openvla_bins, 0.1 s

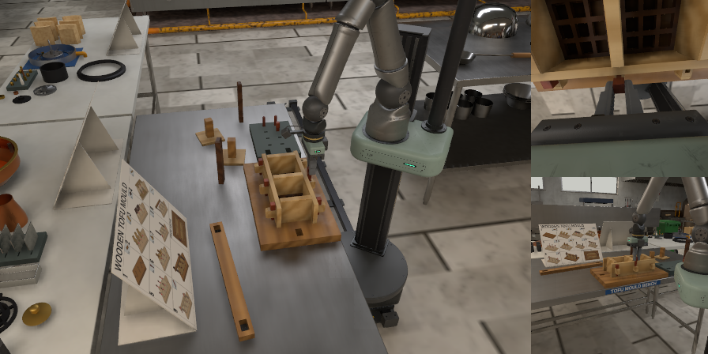R 150 -26 1411, 1 79 61, -17 -60 78, 15. Base. Camera 969, -1 -79 -61

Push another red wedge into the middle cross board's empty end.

128 129 129 128 128 128 0 128 128 128
